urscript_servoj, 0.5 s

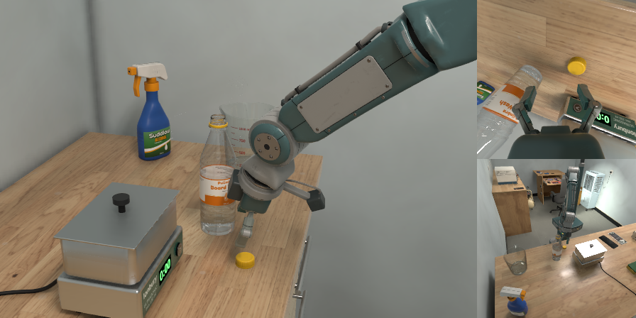R joints 34 14 116 -11 26 -32, 430 -293 968, 29 -30 -91, -8 94 -33, 62. Camera 346 460 1403, 11 -92 -39, -99 -13 2
servoj([0.5874, 0.2401, 2.0322, -0.1967, 0.4520, -0.5564])
rq_move(28)

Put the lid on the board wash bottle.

servoj([0.5779, 0.3163, 1.8676, -0.0623, 0.8166, -0.8897])
rq_move(66)
